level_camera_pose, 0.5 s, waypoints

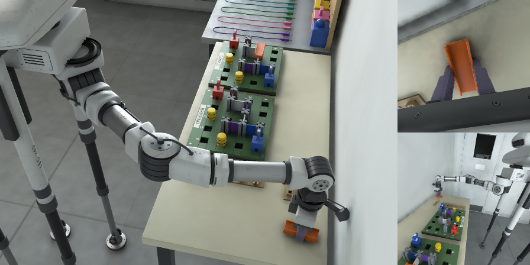R 272 971 657, 0 100 0, -36 0 -93, 31. Base. Camera 1807, 0 69 73, 100 0 0
R568743414500600500464500407031 B500500500

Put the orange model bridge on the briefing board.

R566726421500600500450500413000
